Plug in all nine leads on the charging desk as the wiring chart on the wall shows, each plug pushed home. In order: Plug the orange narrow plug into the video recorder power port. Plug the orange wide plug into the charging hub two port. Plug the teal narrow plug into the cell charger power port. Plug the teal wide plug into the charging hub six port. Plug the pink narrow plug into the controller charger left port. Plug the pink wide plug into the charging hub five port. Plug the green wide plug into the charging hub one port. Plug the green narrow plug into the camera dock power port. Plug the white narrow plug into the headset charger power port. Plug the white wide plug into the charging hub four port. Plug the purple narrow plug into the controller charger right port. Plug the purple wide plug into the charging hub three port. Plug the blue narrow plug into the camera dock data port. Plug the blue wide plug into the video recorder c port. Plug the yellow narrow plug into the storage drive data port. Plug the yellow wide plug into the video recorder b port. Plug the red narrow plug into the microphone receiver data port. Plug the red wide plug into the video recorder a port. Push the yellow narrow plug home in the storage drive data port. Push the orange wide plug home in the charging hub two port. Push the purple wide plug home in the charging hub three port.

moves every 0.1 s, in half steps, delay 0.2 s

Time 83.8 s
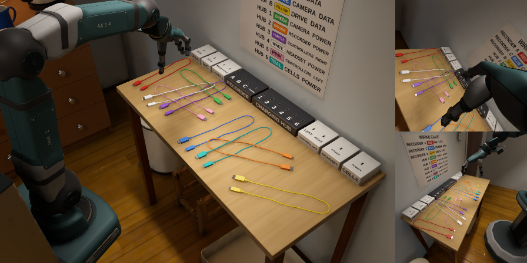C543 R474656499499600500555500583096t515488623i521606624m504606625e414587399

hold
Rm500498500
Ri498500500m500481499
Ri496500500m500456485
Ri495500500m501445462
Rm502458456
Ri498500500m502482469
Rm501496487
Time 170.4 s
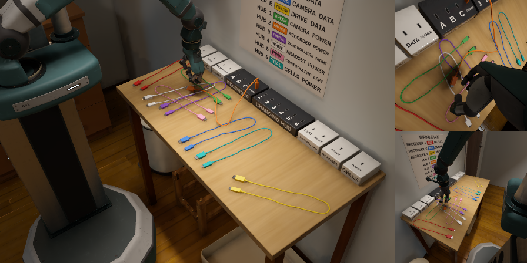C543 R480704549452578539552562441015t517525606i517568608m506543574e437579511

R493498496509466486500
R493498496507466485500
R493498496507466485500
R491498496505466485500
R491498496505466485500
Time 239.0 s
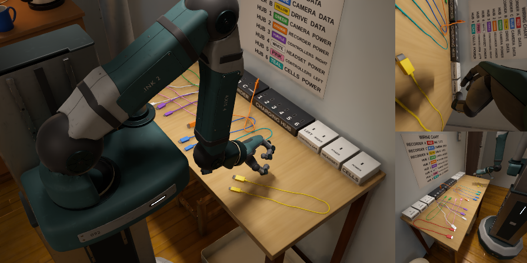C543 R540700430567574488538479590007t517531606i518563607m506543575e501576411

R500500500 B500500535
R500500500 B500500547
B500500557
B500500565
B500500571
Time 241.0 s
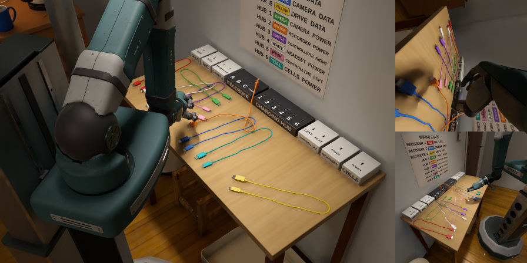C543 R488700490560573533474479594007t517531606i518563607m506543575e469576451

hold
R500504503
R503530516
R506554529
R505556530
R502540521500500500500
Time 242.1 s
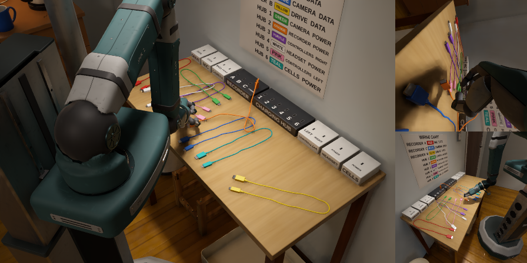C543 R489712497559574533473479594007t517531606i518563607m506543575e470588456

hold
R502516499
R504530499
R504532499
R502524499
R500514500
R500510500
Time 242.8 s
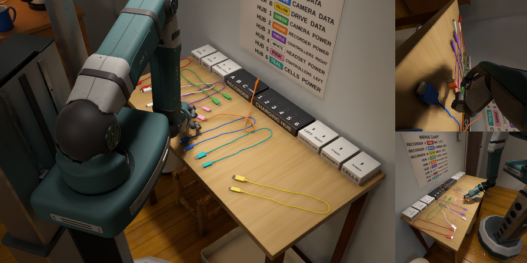C543 R490717496559574533474480594007t517531606i518563607m506543575e471594458

hold
Ri500499501
R500506500
R498506501
R498508504i500498501
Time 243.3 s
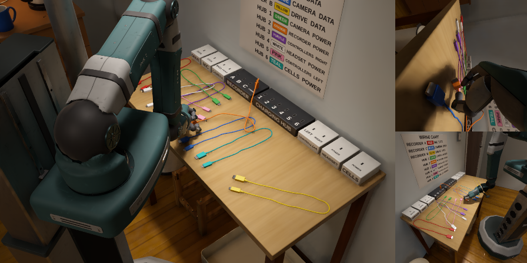C543 R490718497559573533474479594008t517531606i518565607m506543575e471595458

R498508504
R497504505500498500500
R495502507
R496504508
R497506505
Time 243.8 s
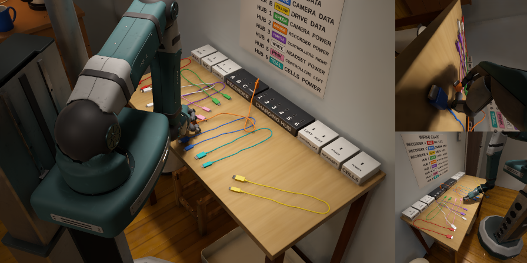C543 R489720498559574533473479594008t517530607i518563608m506543575e471596459

hold
R498500501i500500499
Rt501500500
hold
hold
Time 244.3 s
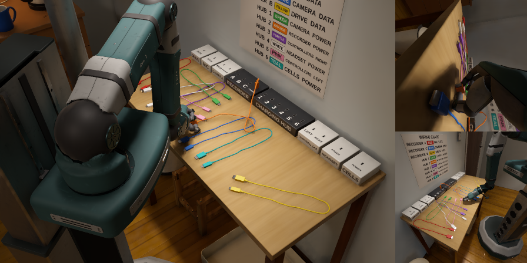C543 R488721499558574534472479594008t517531606i518563608m506543575e470597459

hold
R500494497
R503486495499500498500
R505480493489498496500
R507480489479494494500
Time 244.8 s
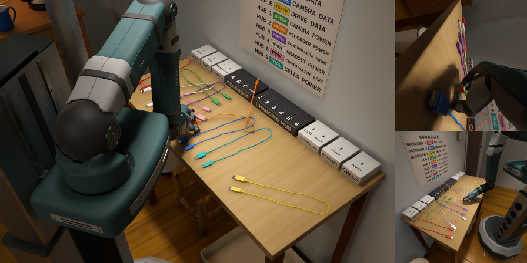C543 R488720499558574534472479594008t518531606i518564607m506543575e470595458

R505480488474492494500
R505482490475492495500
R503488495483494499500
hold
hold
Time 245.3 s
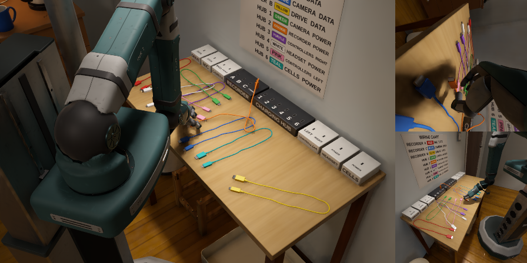C543 R490715496561576523466498594008t518531606i518564607m506543575e470584455

R502500499500500500500
Rt500502500i500499500
Rt500503499i500498499m500500499
Rt500502500i500497500m500501500
Rt500502499i500497499m500500499
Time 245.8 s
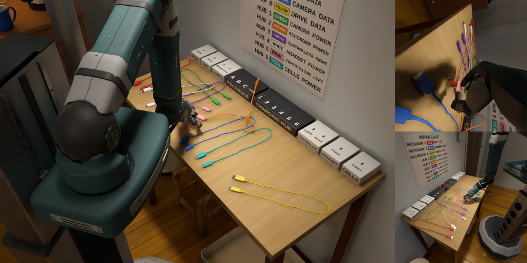C543 R490715496560577522466500594006t518532606i518563607m506543574e470584455

Rt500505498i501495498m500500497
Rt500500499i500499500m501500500
Rt500502499i500497499m500500499
Rt500498501i500500501m500500502
Rt500499502i500501501
hold
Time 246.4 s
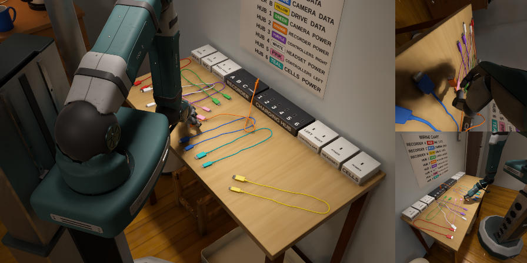C543 R490715496560577522466500594002t518534605i518559607m506543573e470584455

Rt500499501m500501501
hold
R498508501
R498516504
R500516503
R499512498
hold
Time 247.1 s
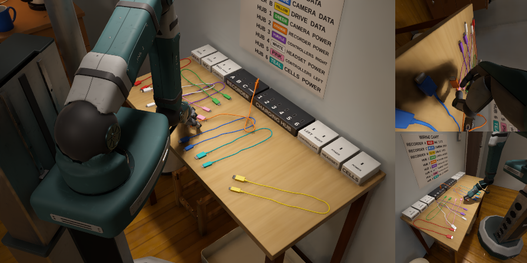C543 R490717496560577522466500594003t518534607i518560607m506544574e470586456

R499506498
R498506501
R497504505499498498500i499502502
R496506508
R496506508i499502503
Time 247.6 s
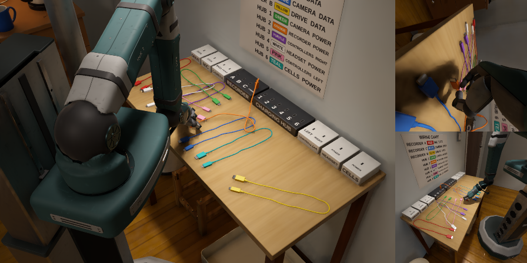C543 R489717497560576523465499594003t518534606i518559606m506544574e469587456

R497508505498498501500i499502503
R498510507
R498508507i500500499
R497506505i500499499
R498506504i500499499
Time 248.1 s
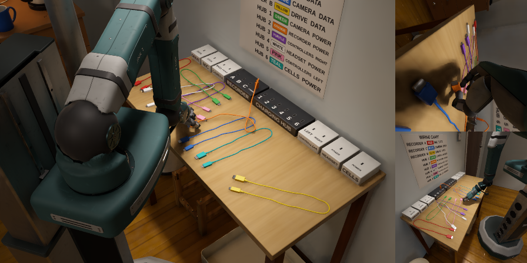C543 R488719499560577523464500593004t518533606i518562609m506544574e469588457

R498506504
hold
hold
hold
hold
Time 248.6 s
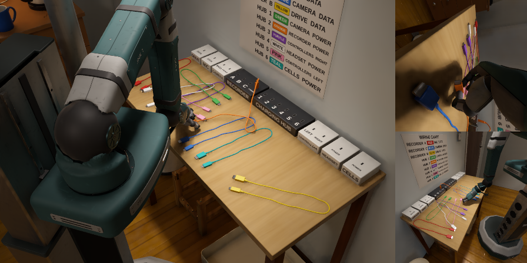C543 R488720500560577523464500593004t518533607i518561608m506544574e468589457

R499490498
R500480497
R499474498500498497500
R498474501
R498484501
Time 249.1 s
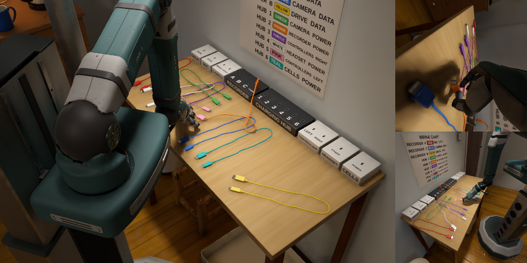C543 R488717500560576524463500593004t518533606i518561608m506544574e468586456

R500494500
hold
hold
hold
Rt500504500i501494500
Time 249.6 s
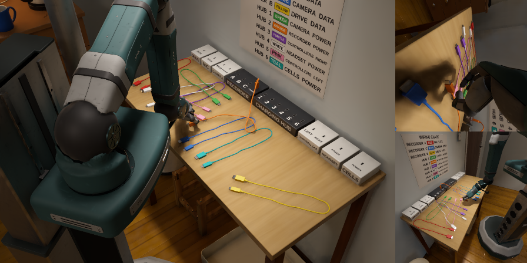C543 R488715500560576524463500593004t518533606i518561608m506544574e468584455

hold
Ri501494500
Rt500502500i501494499
hold
Rt500502500
Rt500503500
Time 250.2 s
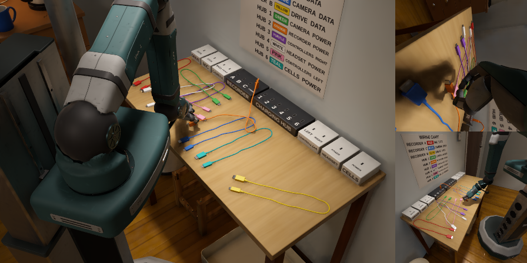C543 R488715500560576524463500593000t518538607i519553608m506544574e468584455

Rt500504500
Rt500505500
Rt500502499i500497499m500500499
Rt500501498m500500497
R500502500t500501498
R501510504m500500497
R501518507500500503500m500500497
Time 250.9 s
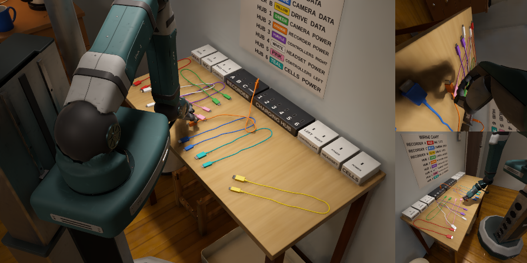C543 R488715500560576524463500593000t517540607i519551608m506544572e468584455

R500518506m500500497
R500512503
R500508500500500500500t501504498i501496497
Rt502507496i501493495m500500499
Rt503509496i502492495m500500497
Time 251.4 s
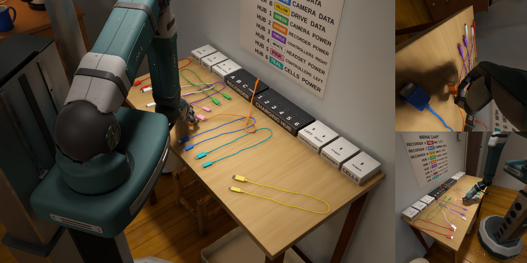C543 R488718501560577524463500593000t516540605i519551608m506544569e468587456

R500504500t503508496
R497504503m500500497
R496502508500498500500m500500497
R495502510t504509496m500501498
R495502510500498500500m500501498
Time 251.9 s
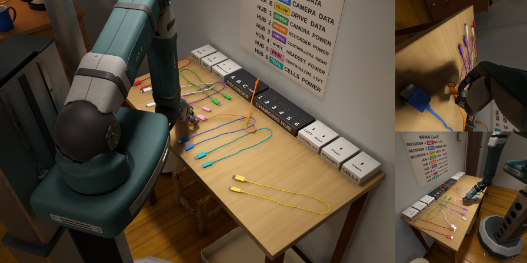C543 R488718502559577524463500593000t515541605i519550607m506544565e467587457

R496504508
R496504508i502492495
R496504508500498500500t503507496i501493495
R496506508t503503499i501497498m500501498
R495508507t502500500i500500499m500500499
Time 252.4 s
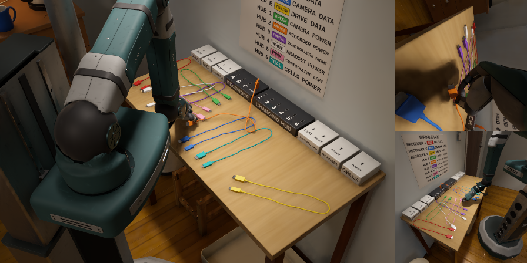C543 R486718505559577525462500592000t515541605i519550607m506545563e466588457

R495510507m500499502
R495510507500498500500t502502498i500497498m500499504
R497506505t501500500i500499500m500500503
Rm500500502
Rm500499502
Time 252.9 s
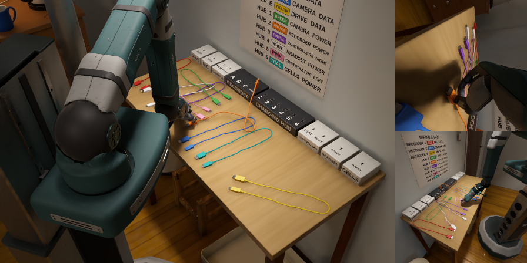C543 R486720507559577525460500592000t517540605i520551607m506544564e466590458

Ri500499499m500499502
Rm500500502
hold
Rm500500501
hold
hold
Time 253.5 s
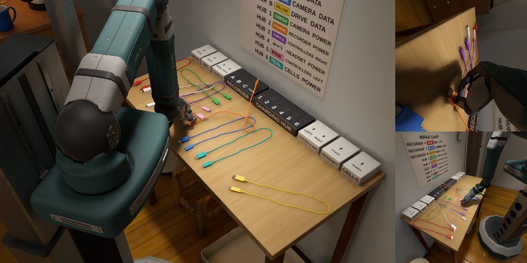C543 R485720507559577525460500592000t517540605i520551607m506544568e466590458

R500502500
R502502499502500499500
R503500495
R504496489500502500500
R505496488
R505496488500502500500
R507498489
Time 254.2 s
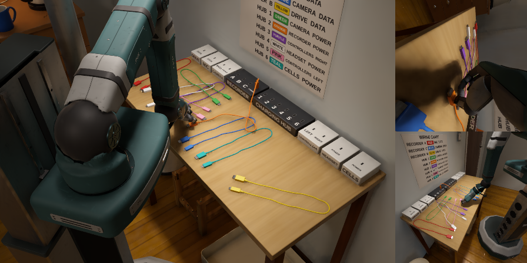C543 R486720505559577525461500592000t517540605i520551607m506544568e466589458

R507500489500502500500
R505500490
R504500492500502500500
hold
hold
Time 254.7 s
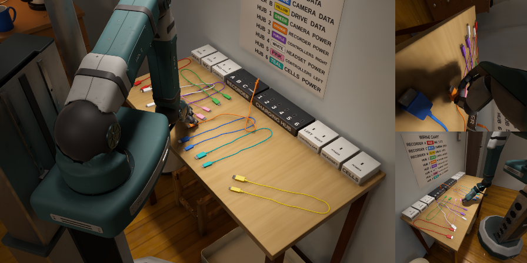C543 R487720503560577524462500593000t517540605i520551607m506544568e468589457

hold
R498504501
R500506503502500499500
R500506500t501503499i500497498m500500501
Rt502506498i501494497m500500499
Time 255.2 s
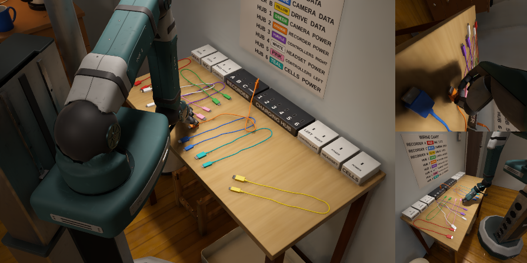C543 R487720503560576524462500593000t516540605i520551607m507544568e468590458

R502504496t502508496i502492495m500500498
R504502492500502500500m500500497
R504502489t502505497i502495496m500500497
R505500488500502500500t502500500i501499499m500500497
R504500486500502500500t501499500i501500500m500501498
